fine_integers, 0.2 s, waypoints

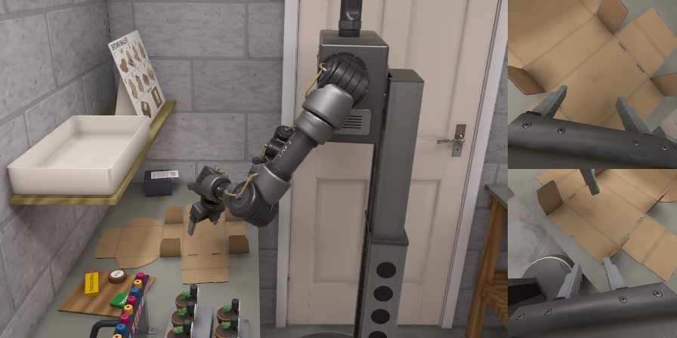R 345 -153 92, 36 47 -80, 90 -41 16, 40. L 492 39 76, 30 -32 -90, -66 -75 5, 90. Camera 141 1475 871, 11 -92 -37, -99 -13 1
34494,-15312,9230,-23197,-15837,-8817,4014,49242,3891,7575,26983,-9938,5937,9021

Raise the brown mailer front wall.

34157,-16009,6666,-21348,-19735,-9174,4014,52046,2539,5834,25388,-13528,5363,9021
